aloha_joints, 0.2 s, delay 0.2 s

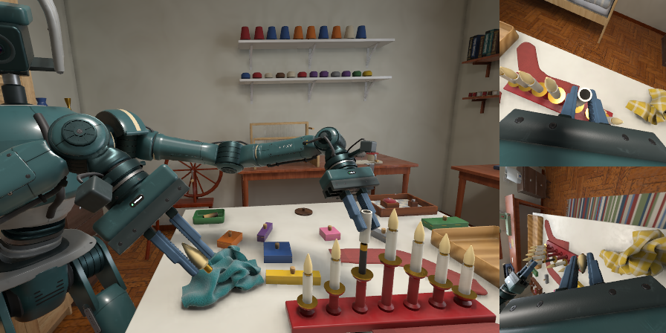R joints 72 23 -63 108 -133 86 -72, 529 -2 1019, 61 29 -74, -36 -73 -58, 17. L joints 73 37 -49 48 -91 69 -43, 699 305 982, 50 -49 -72, -70 -72 0, 20. Torso joints 362. Base. Camera 754 -232 1206, -51 84 -20, 86 52 -3
[1.282, 0.647, -0.862, 0.841, -1.593, 1.207, -0.759, 0.18, 1.264, 0.394, -1.103, 1.884, -2.326, 1.498, -1.256, 0.15, 0.362, 0.000, 0.000, 0.000]

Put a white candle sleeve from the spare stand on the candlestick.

[1.269, 0.647, -0.862, 0.841, -1.591, 1.196, -0.766, 0.14, 1.265, 0.394, -1.103, 1.884, -2.326, 1.498, -1.256, 0.13, 0.362, 0.000, 0.000, 0.000]
